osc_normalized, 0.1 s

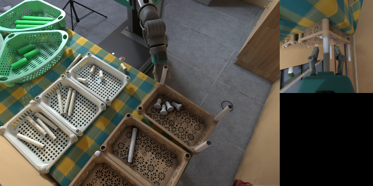R 504 560 99, 49 60 -64, -78 62 -1, 42. Camera 887 714 688, -40 -28 -87, -59 81 1

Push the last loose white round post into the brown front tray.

[0.000, 0.001, 0.034, 0.000, 0.000, 0.000, -0.21]
